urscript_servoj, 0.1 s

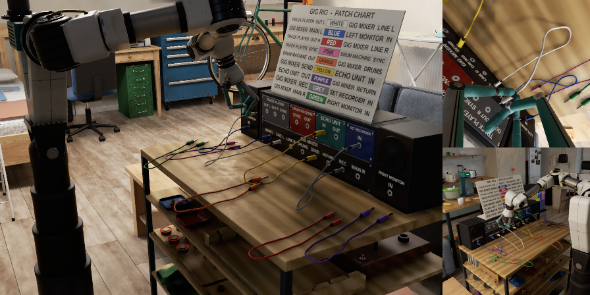R joints 104 24 -115 106 75 -66 -23, 638 -18 123, 33 0 -94, -33 94 -12, 28, tips 0 -10 175, -38 -21 122, -5 4 172. Torso joints 411. Base. Camera -212 -1421 569, 45 84 -31, 88 -48 -2
servoj([1.8081, 0.4116, -2.0093, 1.8584, 1.3117, -1.1486, -0.4040])
rq_move(215)
set_thumb([0.000, -0.010, 0.175])
set_index([-0.038, -0.021, 0.122])
set_middle([-0.005, 0.004, 0.172])
set_torso([0.411])
set_base([0.000, 0.000, 0.0000])

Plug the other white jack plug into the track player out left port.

servoj([1.7730, 0.2694, -1.9845, 1.7059, 1.3388, -1.1532, -0.3947])
rq_move(220)
set_thumb([0.000, -0.009, 0.174])
set_index([-0.038, -0.021, 0.123])
set_middle([-0.004, 0.001, 0.170])
set_base([0.000, 0.000, 0.0001])
